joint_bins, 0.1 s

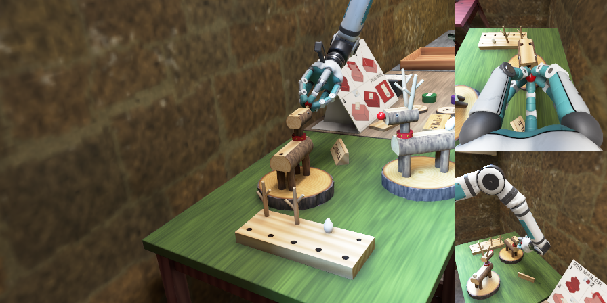R joints 24 62 88 58 77 -8, 589 -13 211, 4 89 -46, 58 -39 -71, 14, tips 0 -14 145, 14 -5 146, 9 12 146, -9 12 146, -15 -4 146. Torso joints 859. Base. Camera 32 999 544, 61 -70 -36, -78 -61 -13

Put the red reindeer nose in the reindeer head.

128 128 129 129 127 127 0 128 128 128 128 128 128 128 128 128 128 128 128 128 128 128 128 128 128 128
